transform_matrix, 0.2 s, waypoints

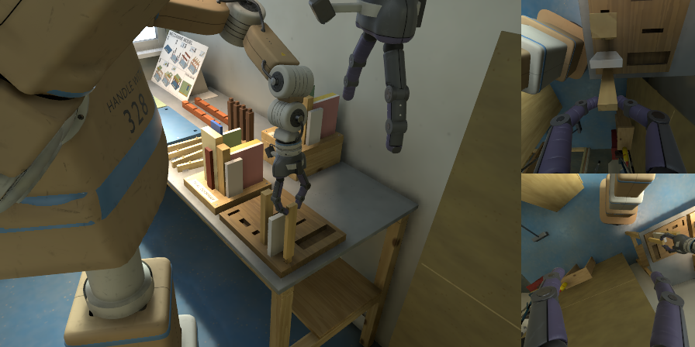R 391 -122 576, 0 0 -100, 0 100 0, 126, tips 0 -74 146, 0 74 147. L 385 190 185, 7 -12 -99, 88 48 0, 21, tips 0 19 145, 0 -19 146. Base. Camera 185 -550 779, 14 83 -55, 99 -15 1
right matrix: -1.000 0.000 -0.002 0.391 0.000 1.000 -0.003 -0.122 0.002 -0.003 -1.000 0.576; gripper: 0.126; thumb: 0.000 -0.074 0.146; index: 0.000 0.074 0.147
left matrix: -0.473 0.878 0.069 0.385 0.870 0.478 -0.123 0.190 -0.141 0.002 -0.990 0.185; gripper: 0.021; thumb: 0.000 0.019 0.145; index: 0.000 -0.019 0.146
base: 0.000 0.000 0.000

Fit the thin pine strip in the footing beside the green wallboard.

right matrix: -1.000 0.000 -0.003 0.391 0.000 1.000 -0.003 -0.123 0.003 -0.003 -1.000 0.576
left matrix: -0.474 0.878 0.069 0.385 0.869 0.479 -0.122 0.191 -0.140 0.002 -0.990 0.203; gripper: 0.006; thumb: 0.000 -0.011 0.131; index: 0.000 0.022 0.121
